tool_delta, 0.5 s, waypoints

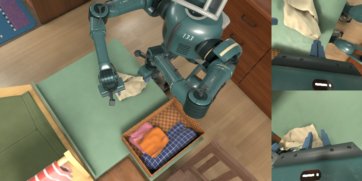R -51 1157 511, 11 99 8, -93 13 -33, 29. L 103 1137 586, -10 99 -7, 78 12 61, 2. Base. Camera 1212, 4 91 42, 100 -4 0

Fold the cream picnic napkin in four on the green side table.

R499497504499500530500 L500500500500500500502
